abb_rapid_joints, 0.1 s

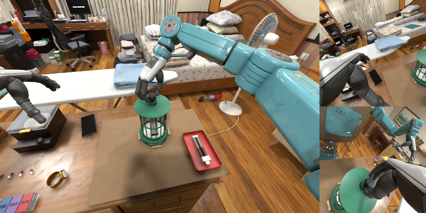R joints 100 26 -80 64 123 -90 -71, 531 -111 246, -1 1 -100, -38 92 1, 37, tips 15 20 124, 23 73 126, 6 72 125. L joints 87 55 -56 118 -108 80 -111, 512 182 301, 2 -39 -92, -100 -4 0, 96, tips 14 27 114, 21 -121 115, 4 -122 116. Torso joints 294. Base. Head -17 42. Camera 154 -24 536, 71 -22 -67, -30 -95 0
T_ROB_R: MoveAbsJ [100.2,26.2,-79.9,63.9,123.2,-89.9,-71.3], vmax, fine, tool0;
T_ROB_R: g_MoveTo 37.2;
T_ROB_R: Set_thumb [15.2,20.4,124.2];
T_ROB_R: Set_index [23.5,72.9,125.5];
T_ROB_R: Set_middle [6.2,72.3,125.0];
T_ROB_L: MoveAbsJ [87.1,55.1,-55.5,117.6,-108.0,79.9,-111.2], vmax, fine, tool0;
T_ROB_L: g_MoveTo 96.0;
T_ROB_L: Set_thumb [14.5,27.1,114.0];
T_ROB_L: Set_index [20.8,-121.3,114.7];
T_ROB_L: Set_middle [4.0,-121.8,115.7];
Set_torso [293.5];
Set_base [0.0,0.0,0.0];
Set_head [-17.4,41.8];

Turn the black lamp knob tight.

T_ROB_R: MoveAbsJ [100.4,25.5,-80.1,62.9,123.0,-90.8,-72.3], vmax, fine, tool0;
T_ROB_R: Set_thumb [15.4,20.2,124.2];
T_ROB_R: Set_middle [6.2,72.1,124.9];
T_ROB_L: MoveAbsJ [87.0,55.2,-55.5,117.6,-108.0,79.8,-111.3], vmax, fine, tool0;
T_ROB_L: g_MoveTo 95.6;
T_ROB_L: Set_thumb [15.0,27.5,113.6];
T_ROB_L: Set_index [20.7,-120.5,114.6];
T_ROB_L: Set_middle [4.1,-121.8,115.6];
Set_head [-17.3,41.8];
